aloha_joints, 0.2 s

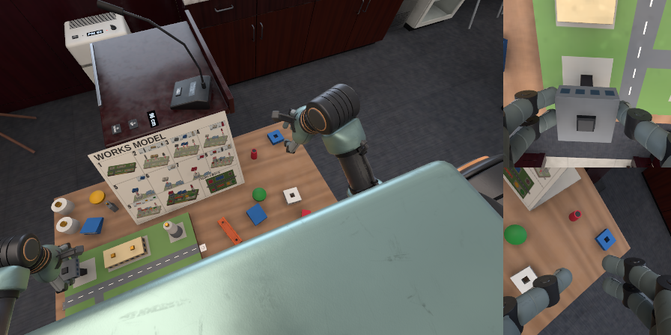R joints -6 17 139 15 -104 43, 425 -266 304, 45 0 -89, 77 -50 39, 27, tips 0 -23 145, 12 22 146, -12 22 146. L joints -14 37 103 26 -88 9, 352 445 109, 0 17 -98, -100 0 0, 49, tips 0 33 145, 12 -33 146, -12 -33 147. Torso joints 888. Base. Camera 111 -24 830, 43 -18 -89, -38 -92 0
[-0.241, 0.645, 1.803, 0.450, -1.544, 0.149, 0.39, 0.000, 0.033, 0.145, 0.012, -0.033, 0.146, -0.012, -0.033, 0.147, -0.107, 0.294, 2.431, 0.254, -1.822, 0.755, 0.22, 0.000, -0.023, 0.145, 0.012, 0.022, 0.146, -0.012, 0.022, 0.146, 0.888, 0.000, 0.000, 0.000]

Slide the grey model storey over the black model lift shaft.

[-0.225, 0.584, 1.729, 0.394, -1.495, 0.106, 0.27, 0.000, 0.020, 0.142, 0.012, -0.022, 0.144, -0.012, -0.022, 0.145, -0.107, 0.294, 2.430, 0.254, -1.822, 0.755, 0.21, 0.000, -0.023, 0.145, 0.012, 0.022, 0.146, -0.012, 0.022, 0.146, 0.888, 0.000, 0.000, 0.000]
